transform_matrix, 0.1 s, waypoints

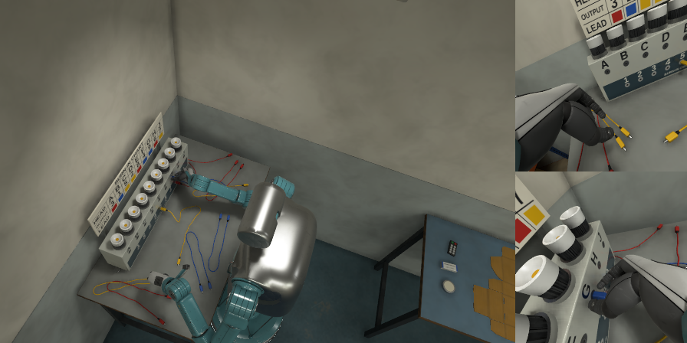R 573 -290 151, 83 21 -52, -4 -91 -42, 13, tips 14 27 124, 15 68 125, 7 42 68. L 416 186 135, 9 -31 -95, -99 -15 -5, 12, tips 15 -28 124, 15 -66 125, 6 -44 74. Base. Camera 76 561 1726, 6 -55 -83, -94 -31 14
right matrix: 0.561 -0.035 0.827 0.573 -0.367 -0.906 0.210 -0.290 0.742 -0.421 -0.521 0.151; gripper: 0.013; thumb: 0.014 0.027 0.124; index: 0.015 0.068 0.125; middle: 0.007 0.042 0.068
left matrix: 0.124 -0.988 0.092 0.416 -0.938 -0.147 -0.314 0.186 0.323 -0.048 -0.945 0.135; gripper: 0.012; thumb: 0.015 -0.028 0.124; index: 0.015 -0.066 0.125; middle: 0.006 -0.044 0.074
base: 0.000 0.000 0.000

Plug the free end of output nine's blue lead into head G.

right matrix: 0.561 -0.023 0.828 0.544 -0.363 -0.905 0.221 -0.299 0.744 -0.424 -0.516 0.171; gripper: 0.017; thumb: 0.015 0.025 0.125; index: 0.015 0.067 0.125; middle: 0.007 0.042 0.071
left matrix: 0.124 -0.988 0.093 0.416 -0.938 -0.147 -0.313 0.187 0.323 -0.048 -0.945 0.135; index: 0.015 -0.066 0.126; middle: 0.006 -0.043 0.074
